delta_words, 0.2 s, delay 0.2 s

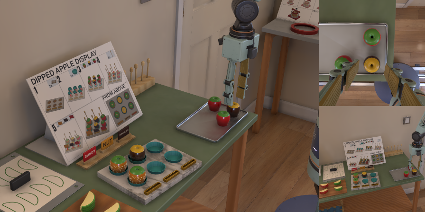R 311 830 1670, 0 100 0, 66 0 75, 69. Base. Camera 918, 1 47 88, 100 -3 0

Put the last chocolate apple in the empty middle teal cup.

R down 29 tipaway 0 B500500500
